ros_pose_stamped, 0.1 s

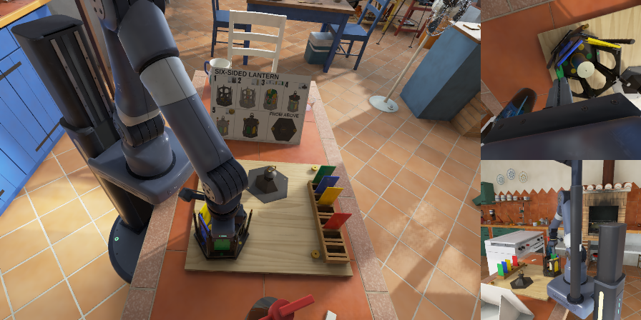R 409 -126 176, 0 1 -100, -49 87 1, 2. Base. Camera 521 -353 748, -24 61 -75, 89 45 8
pose: {position: {x: 0.4091, y: -0.1263, z: 0.1761}, orientation: {x: -0.252, y: 0.968, z: 0.004, w: 0.002}}
gripper: {position: 0.0020}
base: {forward: 0.0000, left: 0.0000, turn_left: 0.000}

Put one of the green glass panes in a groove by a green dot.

pose: {position: {x: 0.4086, y: -0.1264, z: 0.1693}, orientation: {x: -0.252, y: 0.968, z: 0.004, w: 0.001}}
gripper: {position: 0.0000}
